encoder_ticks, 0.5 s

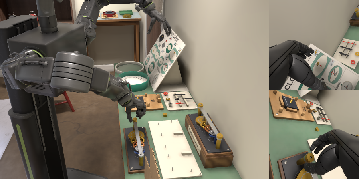R joints 111 26 -130 126 46 -29 65, 393 7 79, 1 0 -100, 47 88 0, 30, tips 13 18 104, 20 60 105, 5 61 105, -9 34 55, -18 33 50. L joints 46 117 -29 121 105 -61 18, 380 424 313, 0 0 -100, -100 0 0, 81, tips 13 10 103, 18 -89 104, 3 -90 105, -11 -90 102, -24 -88 86. Torso joints 698. Base. Camera 674 -824 694, -28 83 -48, 95 32 0
3313,2346,572,3485,2577,1719,2783,30,13,18,104,20,60,105,5,61,105,-9,34,55,-18,33,50,2573,3376,1717,3427,3245,1349,2257,81,13,10,103,18,-89,104,3,-90,105,-11,-90,102,-24,-88,86,698,0,0,2048

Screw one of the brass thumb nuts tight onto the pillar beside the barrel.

3453,2204,388,3408,2694,2063,2581,30,13,18,104,20,60,105,5,61,105,-9,33,56,-18,33,50,2573,3376,1718,3428,3245,1349,2257,81,13,10,103,18,-89,104,3,-90,105,-11,-90,102,-24,-88,86,698,0,0,2048
